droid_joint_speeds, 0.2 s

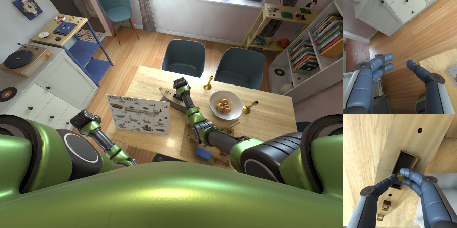R joints -18 22 70 -15 -57 -156, 636 -63 902, -4 -1 -100, -100 4 4, 4, tips 0 -11 144, 12 9 147, -12 10 146. L joints 45 -11 122 6 -89 79, 319 553 1005, -9 69 -72, 63 -52 -58, 27, tips 0 22 146, 12 -21 147, -12 -21 147. Torso joints 749. Base. Head 0 66. Camera 94 1 1732, 41 0 -91, 0 -100 0

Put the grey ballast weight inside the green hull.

[0.00, 0.01, -0.07, -0.01, 0.06, 0.02, 1.00, 0.000, 0.000, 0.000, 0.000, 0.000, 0.000, 0.000, 0.000, 0.000, 0.00, 0.00, 0.00, 0.00, 0.00, 0.00, 0.78, 0.000, 0.000, 0.000, 0.000, 0.000, 0.000, 0.000, 0.000, 0.000, 0.000, 0.000, 0.000, 0.00, 0.00, 0.00]
